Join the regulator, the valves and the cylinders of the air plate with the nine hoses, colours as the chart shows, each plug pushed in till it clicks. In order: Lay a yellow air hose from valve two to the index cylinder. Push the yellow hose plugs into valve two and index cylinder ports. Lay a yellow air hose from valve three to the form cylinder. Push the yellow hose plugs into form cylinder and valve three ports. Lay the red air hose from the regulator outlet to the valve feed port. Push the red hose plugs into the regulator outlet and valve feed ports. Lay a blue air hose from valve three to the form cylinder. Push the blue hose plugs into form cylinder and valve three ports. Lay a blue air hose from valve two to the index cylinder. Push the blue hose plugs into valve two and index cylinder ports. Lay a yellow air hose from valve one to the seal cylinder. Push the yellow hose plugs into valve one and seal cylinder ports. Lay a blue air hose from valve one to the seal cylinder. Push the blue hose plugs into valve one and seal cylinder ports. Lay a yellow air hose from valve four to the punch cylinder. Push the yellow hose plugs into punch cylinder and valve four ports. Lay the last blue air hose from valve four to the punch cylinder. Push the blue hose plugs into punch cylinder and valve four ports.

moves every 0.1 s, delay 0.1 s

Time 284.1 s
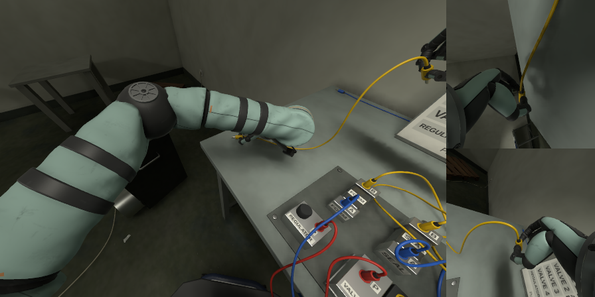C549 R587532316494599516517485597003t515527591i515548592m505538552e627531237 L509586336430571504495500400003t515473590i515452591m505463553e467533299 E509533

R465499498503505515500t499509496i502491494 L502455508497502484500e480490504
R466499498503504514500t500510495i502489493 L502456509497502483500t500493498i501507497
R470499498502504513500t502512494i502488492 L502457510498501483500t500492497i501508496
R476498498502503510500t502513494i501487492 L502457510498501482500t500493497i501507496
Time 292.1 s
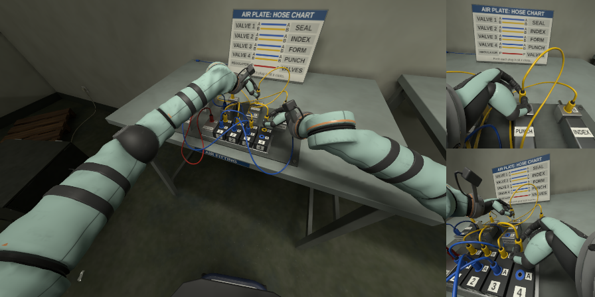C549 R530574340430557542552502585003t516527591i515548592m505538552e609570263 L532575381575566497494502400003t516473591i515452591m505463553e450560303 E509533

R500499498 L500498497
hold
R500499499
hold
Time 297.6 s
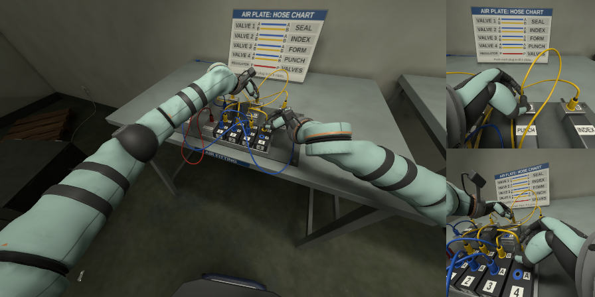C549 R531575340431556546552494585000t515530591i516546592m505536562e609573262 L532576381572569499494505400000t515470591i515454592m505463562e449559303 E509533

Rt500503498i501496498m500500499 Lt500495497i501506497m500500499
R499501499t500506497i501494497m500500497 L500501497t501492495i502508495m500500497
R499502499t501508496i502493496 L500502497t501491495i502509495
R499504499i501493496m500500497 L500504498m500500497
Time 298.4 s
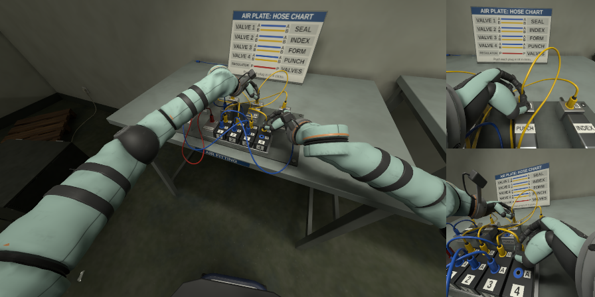C549 R531577341431555547552493585000t516531590i516544591m506537557e609575263 L533577381572569499494505400000t516469590i518456591m505463557e450560304 E509533

R500513504 L500513503
R499515504m500500498 L500515504
R499516504 L500517504
Lm500499499
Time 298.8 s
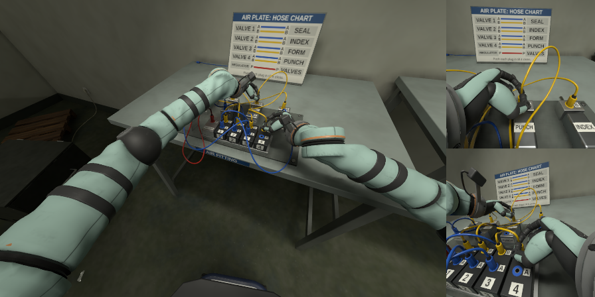C549 R531579343431555547552493585000t517532589i517545591m506537555e608576264 L533579383573569499494505400000t517469589i518456591m505463554e452561305 E509533

Rm500501499
hold
hold
hold
R500505503t498506498i500494497e501497501 L500504503t498494498i499507497
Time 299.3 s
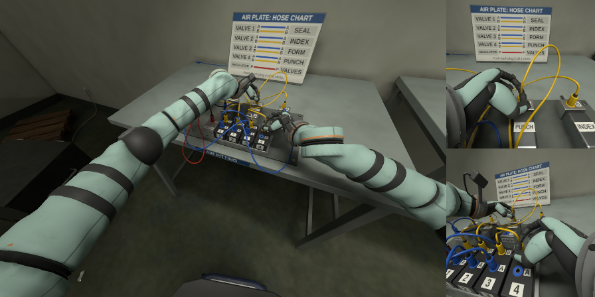C549 R531579343431555547552493585000t517532589i517545591m506538553e608577264 L533579383573569499494505400000t517468589i518455590m505462553e452561305 E509533

R500498503t498501500i499499499m500499504e501494502 L500498503t498499500i499502499m500501503
R500497503t498496501i499507501m500499507 L499497503t498505501i499494501m500500505
R501497500t498495501i498510501m500501506 L497496500t498506501i498491501m500501505
R507493492t498495501m500500506 L489492496t498505501i498491501m500500505
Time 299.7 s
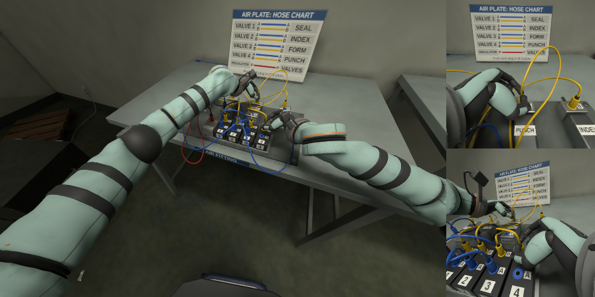C549 R530578342431556546552494585001t516528590i516548591m506536558e608574262 L533578382572569499494504400002t516472590i516453591m505463557e452559303 E509533

R513487485t498496501 L480486493m500500505
R515474483t499498500m500500501 L477473493m500500502
R516464484500499499500t500497500i500503500m499500500 L476464494500500500500t500503500i500497500m500500502
R519461484498498495500 L470465492499499503500
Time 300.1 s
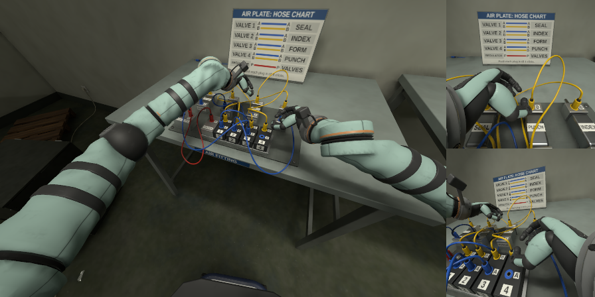C549 R536570336431556546552493585009t514524590i515554591m506537562e614570258 L525570380572569499495505400009t514476590i515446592m505463562e443559303 E509533

R522462484496497490500 L462472488497498506500
R522469484494495487500 L456481484496496508500e464485497
R520477484493495485500 L453490481496495509500
R520481484493495484500 L452495480496496510500
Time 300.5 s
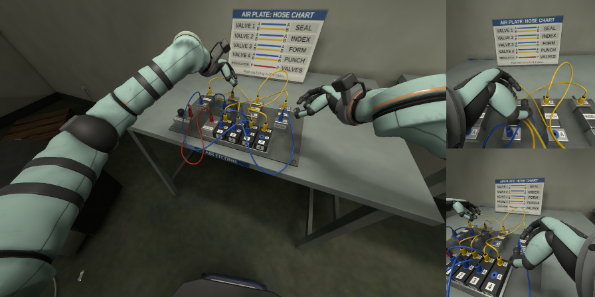C549 R546556329439569539546491588012t514522590i515557592m505537562e621553253 L508559375565576500499501400012t515478590i515443592m505463563e429552303 E509533

R520481485493494484500 L452495480496496511500
R520482485493494484500 L452495479496495511500
R519482485493495484500 L452496479495495511500
R519482485493495484500 L452496480495496511500
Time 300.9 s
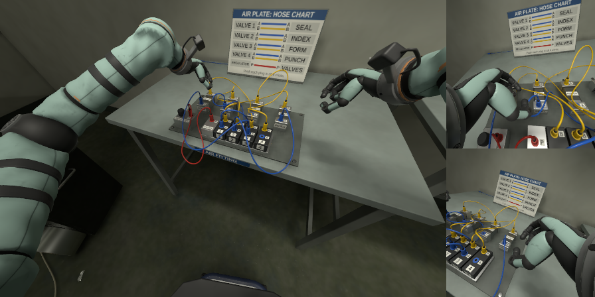C549 R556548322455585526536490593012t514522590i515557592m505537562e624540248 L487558366553585501507497400012t515478590i515443592m505463563e412546298 E509533

R519482485493495484500 L453495480495496511500
R520482484493495484500 L453496480495495511500
R520482484493494484500 L453496480495495511500
R519483485493494484500 L452495480496495511500
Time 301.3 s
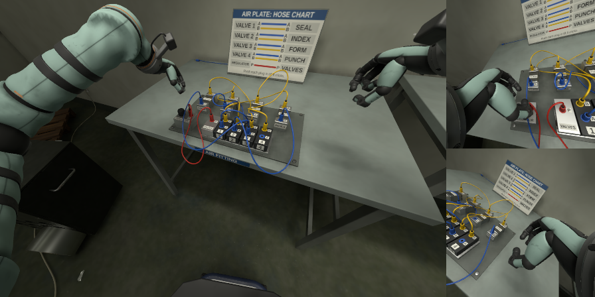C549 R565541315475596514527492596012t514522590i515557592m505537562e625531244 L466556357539592499515492402012t515478590i515443592m505463563e399540291 E509533

R519483485493495484500 L452495480496495511500
R518483485493496485500 L453496480495495511500
R516485486494496486500 L453495480495495511500
R513488490495496489500 L453495481495495511500
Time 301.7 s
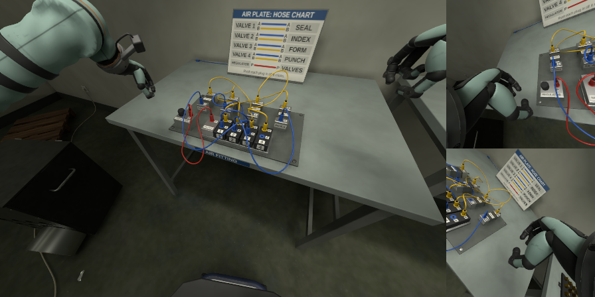C549 R574534309497600503518497598012t514522590i515557592m505537562e624525242 L445555349524597496524490404012t515478590i515443592m505463563e389534281 E509533

R509491492497497492500 L453495481495495511500
R505495495 L453495480496496511500
R502498498499500499500 L453495480496496511500
L453496480496495511500
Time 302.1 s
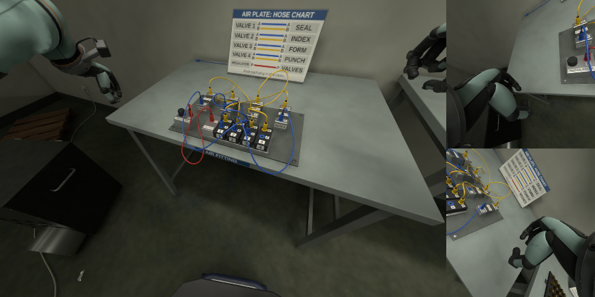C549 R578531306507600499514500599012t514522590i515557592m505537562e623522241 L424553341509599491533489406012t515478590i515443592m505463563e381529269 E509533

L453496480496495511500
L453496480496495511500
L454495481495495511500
L454495481496494511500
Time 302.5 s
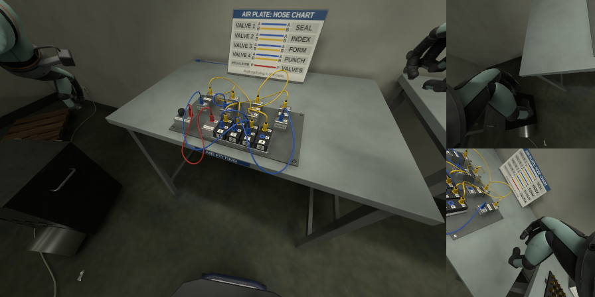C549 R578531306507600499514500599012t514522590i515557592m505537562e623522241 L403552332494599486541490410012t515478590i515443592m505463563e376526257 E509533

L453496480496495511500
L453496480496495511500
L454495480496495511500
L454495480496495511500
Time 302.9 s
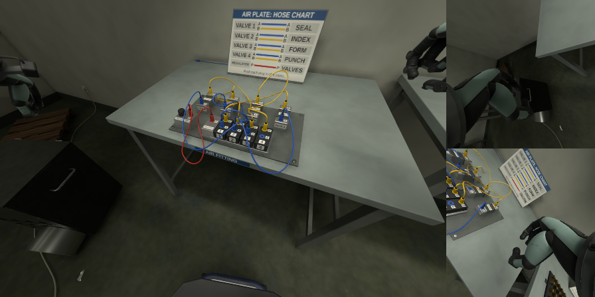C549 R578531306507600499514500599012t514522590i515557592m505537562e623522241 L381551324479596479550491414012t515478590i515443592m505463563e373522247 E509533

L454496480496495511500
L454496480496495511500
L454496481496495511500
L457496482497495511500
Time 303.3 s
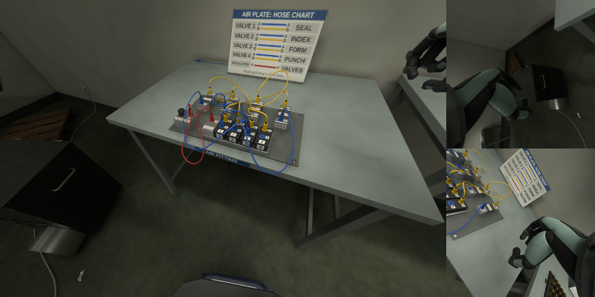C549 R578532306507600499514500599012t514522590i515557592m505537562e623522241 L360549315466590471557495418012t515478590i515443592m505463563e373519237 E509533

L461496483497496510500e499499490
L469496486498497508500e499501494
L478497490498498506500
L489498494499499503500
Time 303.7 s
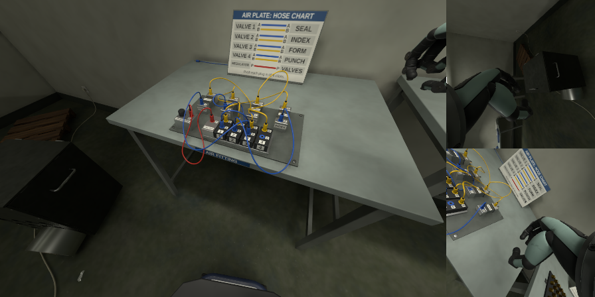C549 R578532307507600499514500599012t514522590i515557592m505537562e623522242 L344548309457583465562499422012t515478590i515443592m505463563e373518232 E509533

L497498498
hold
hold
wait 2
R501500499 L502499499
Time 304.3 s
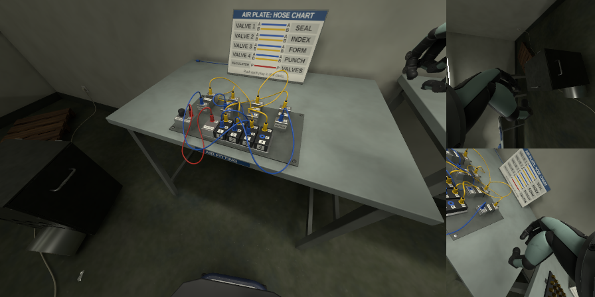C549 R578532306507600499514500599012t514522590i515557592m505537562e623522242 L342548308456583465563500422012t515478590i515443592m505463563e373518231 E509533

R502500498 L502499500
hold
L501498499
hold
hold
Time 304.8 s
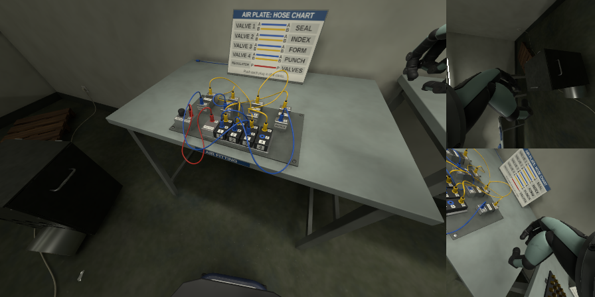C549 R578532306507600499514500599012t514522590i515557592m505537562e624522241 L343548308456583465563500422012t515478590i515443592m505463563e373518231 E509533

B500502498
B501506493
B503513486
B506521478
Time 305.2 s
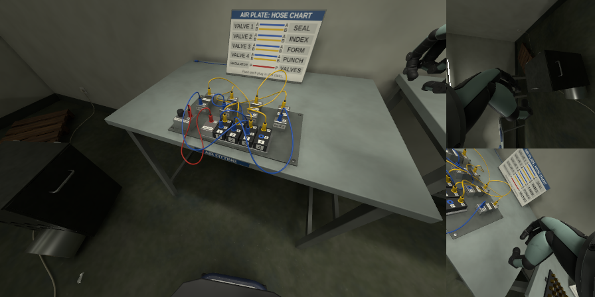C549 R578532306506600499514500599012t514522590i515557592m505537562e623522242 L342548308456583465563500422012t515478590i515443592m505463563e373518231 E509533

R497498501500500499500 B508529471
B509535464
B510540457
B512546451
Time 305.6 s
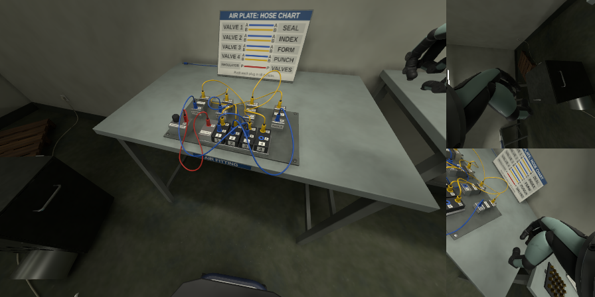C549 R578532307507600499514500599012t514522590i515557592m505537562e625522243 L343548308456583465563500422012t515478590i515443592m505463563e374518229 E509533

B514551446
B516555442
B517559437
B519563433
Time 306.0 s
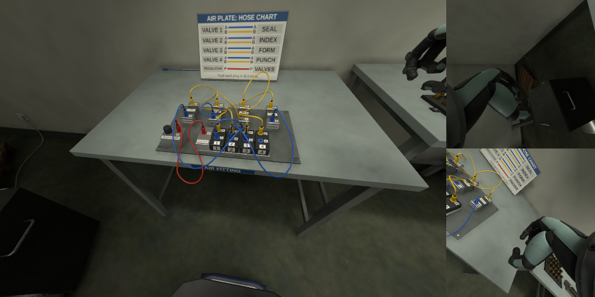C549 R578532307507600499514500599012t514522590i515557592m505537562e625522244 L343548309456583465563500422012t515478590i515443592m505463563e375518228 E509533

R499499499 B519566431
B520567429
B520568428
B520568428
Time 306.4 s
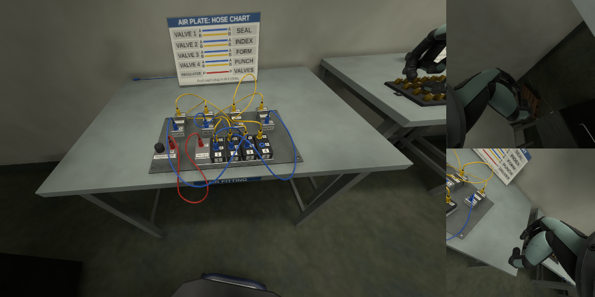C549 R578532307507600499514500599012t514522590i515557592m505537562e626522244 L343548309456583465563500422012t515478590i515443592m505463563e376518227 E509533

B520567428
B520566430
B519565432
B518562434
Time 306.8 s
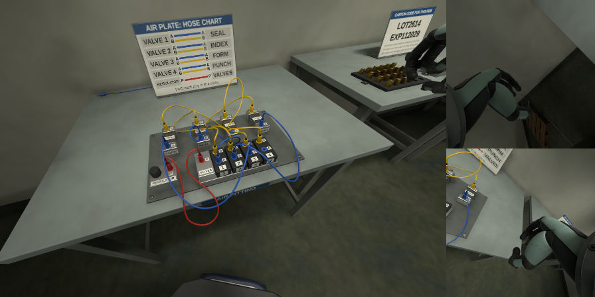C549 R578532307507600499514500599012t514522590i515557592m505537562e626522244 L343548309456583465563500422012t515478590i515443592m505463563e376518227 E509533

B517558438
B516554443
B514550447
B512544453
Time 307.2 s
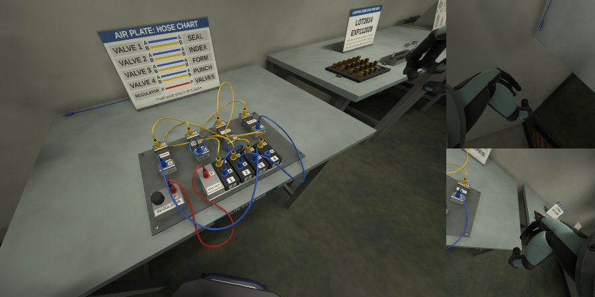C549 R579532306507600499514500599012t514522590i515557592m505537562e626522243 L343548308456583465563500422012t515478590i515443592m505463563e375518228 E509533

B510538459
B508532466
B507526473
B505519481
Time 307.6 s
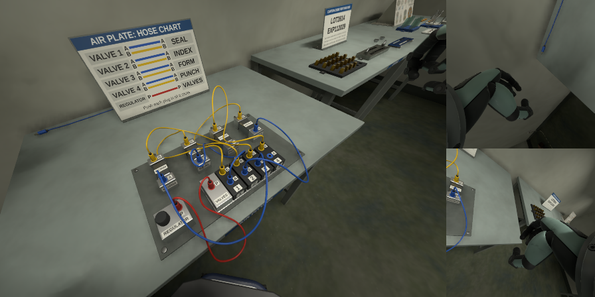C549 R579532306507600499514500599012t514522590i515557592m505537562e625522242 L343548308456583465563500422012t515478590i515443592m505463563e375518229 E509533

B503512488
hold
hold
hold
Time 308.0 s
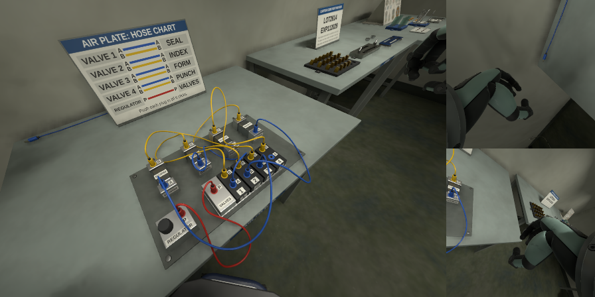C549 R579532306507600499514500599012t514522590i515557592m505537562e624522240 L343548308456583465563500422012t515478590i515443592m505463563e374518231 E509533

hold
hold
hold
hold
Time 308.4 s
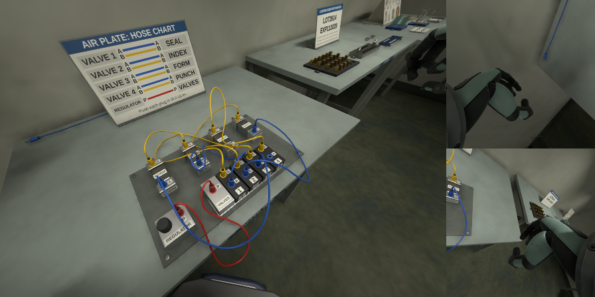C549 R578532306507600499514500599012t514522590i515557592m505537562e623522241 L343548308456583465563500422012t515478590i515443592m505463563e373518231 E509533

hold
hold
L496504507499500501500
L489511517498501502500
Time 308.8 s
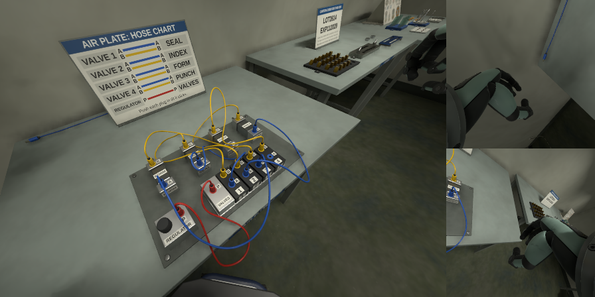C549 R578532306507600499514500599012t514522590i515557592m505537562e623522241 L342548309456582465563500422012t515478590i515443592m505463563e373518231 E509533

L484518527498501503500
L481521532498501504500
L479523535497501505500
L478524536497501505500
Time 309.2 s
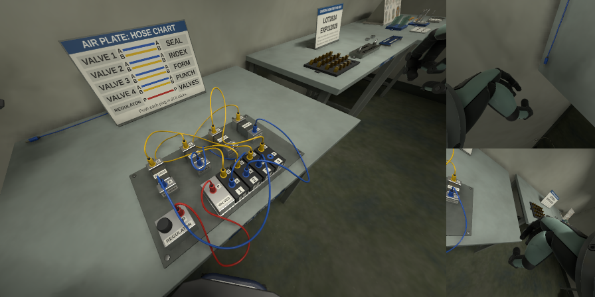C549 R578532306507600499514500599012t514522590i515557592m505537562e624522241 L335557321452579462562499422012t515478590i515443592m505463563e372522243 E509533

L478524537497502505500
L479524537497502506500
L479525537498502506500
L479526535498502505500
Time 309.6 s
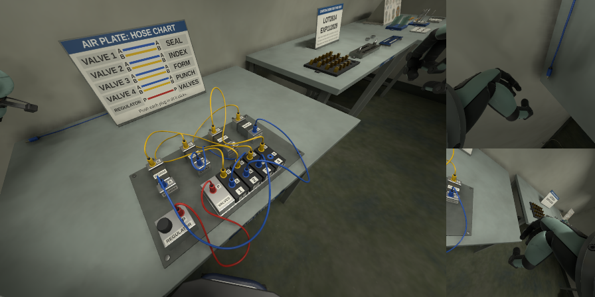C549 R578532306507600499514500599012t514522590i515557592m505537562e624522241 L325568338447573458561499421012t515478590i515443592m505463563e376533262 E509533

L485529526498501504500
L491531516499501504500
L496528506
L499521500
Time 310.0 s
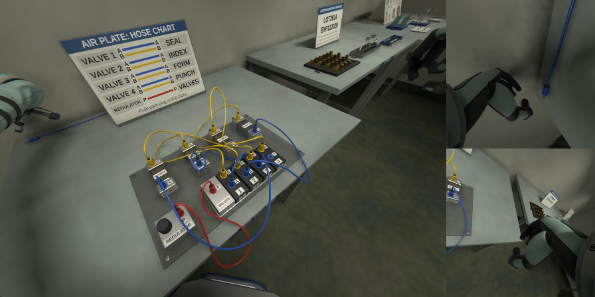C549 R578532306507600499514500599012t514522590i515557592m505537562e624522241 L318582348443569456560499420012t515478590i515443592m505463563e386545279 E509533

L501510498
L501502498
hold
hold
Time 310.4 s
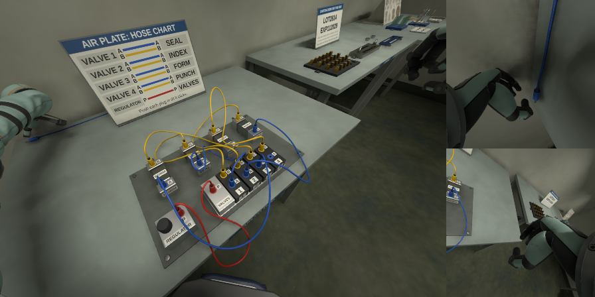C549 R578532306507600499514500599012t514522590i515557592m505537562e624522241 L318586348442569457560500420012t515478590i515443592m505463563e387548280 E509533

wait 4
L502497498
hold
L502497497
hold
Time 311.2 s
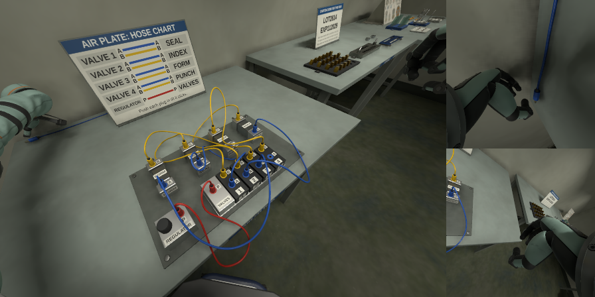C549 R578532306507600499514500599012t514522590i515557592m505537562e624522241 L318586348442569457560500420012t515478590i515443592m505463563e387548280 E509533

hold
hold
L499503496500499500500
L497508494500498500500
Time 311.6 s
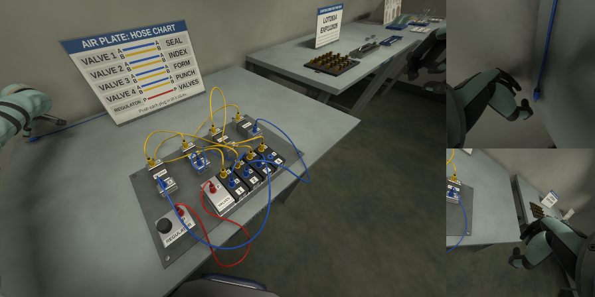C549 R578532306507600499514500599012t514522590i515557592m505537562e624522241 L318586348442569457560500420012t515478590i515443592m505463563e386548280 E509533

L497510494
L499510495500499501500
L500509497
L501507498
